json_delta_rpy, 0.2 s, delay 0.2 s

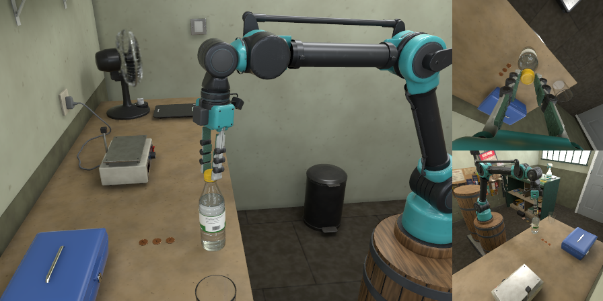R 903 105 225, 9 5 -99, -53 85 0, 30. Camera 925 887 656, -7 -89 -44, -100 8 -2

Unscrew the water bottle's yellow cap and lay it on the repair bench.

{"arm": {"position": {"x": 5.0, "y": -9.0, "z": 16.4}, "rotation": {"roll": 0.4, "pitch": -2.4, "yaw": -10.4}, "grip": 0.00}}
